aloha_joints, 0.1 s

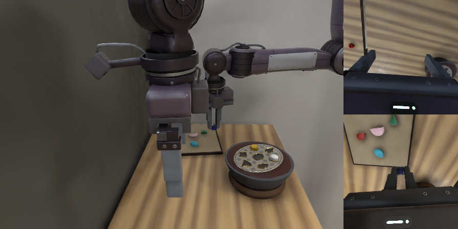R joints -10 1 -4 106 3 -95 79, 400 -211 99, 0 -1 -100, -98 -21 0, 16. L joints 100 40 -114 99 -72 5 148, 486 194 259, 0 0 -100, 0 -100 0, 110. Torso joints 945. Base. Camera 458 473 461, 10 -90 -42, -99 -8 -7
[1.752, 0.701, -1.990, 1.727, -1.251, 0.090, 2.583, 1.00, -0.182, 0.024, -0.066, 1.842, 0.055, -1.652, 1.376, 0.14, 0.945, 0.000, 0.000, 0.000]

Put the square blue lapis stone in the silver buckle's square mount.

[1.752, 0.699, -1.990, 1.725, -1.251, 0.090, 2.582, 1.00, -0.219, 0.072, -0.233, 1.935, 0.138, -1.707, 1.563, 0.00, 0.945, 0.000, 0.000, 0.000]
